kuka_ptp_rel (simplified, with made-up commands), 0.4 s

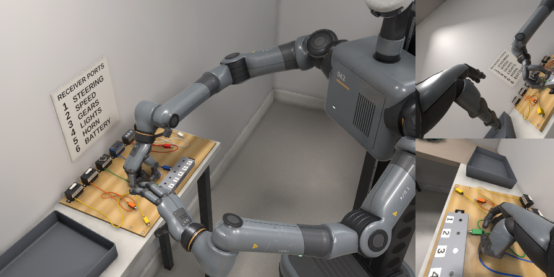R joints 55 47 -50 76 76 -58 21, 703 -176 0, -20 23 -95, 95 30 -13, 5, tips 17 31 108, 25 61 109, 6 44 75, -13 40 67. L joints 43 24 -6 72 108 -53 -83, 741 67 151, 54 -68 -50, -3 58 -82, 96, tips 17 13 122, 29 -106 123, 6 -107 125, -18 -107 121. Torso joints 572. Camera 842 789 929, -26 -74 -62, -93 37 -5

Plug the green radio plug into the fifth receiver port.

R: PTP_REL {A1 -0.08, A2 -0.20, A3 -0.06, A4 -0.31, A5 -0.04, A6 0.17, A7 -0.18}
R: GRIP(3.6)
R: SET_thumb({thumb_x 0.0, thumb_y 3.0, thumb_z -0.5})
R: SET_index({index_x -0.1, index_y -2.2, index_z -0.7})
L: PTP_REL {A1 0.05, A2 -0.03, A3 -0.01, A4 -0.10, A5 0.00, A6 -0.01, A7 -0.04}
